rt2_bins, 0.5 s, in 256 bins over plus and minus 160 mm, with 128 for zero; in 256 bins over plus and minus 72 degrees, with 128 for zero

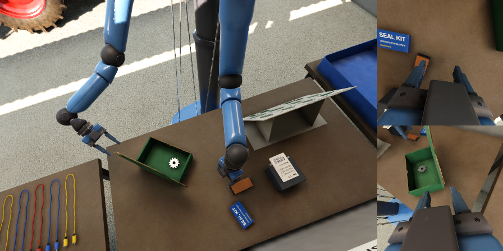R 630 -65 988, -2 75 -67, 100 2 0, 52. L 446 421 888, 17 -1 -99, -39 -92 -6, 71. Base. Camera 617 442 1717, -32 -33 -89, -55 83 -11

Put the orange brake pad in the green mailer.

0 128 128 128 128 128 128 114 111 188 123 123 131 111 63 128 128 128
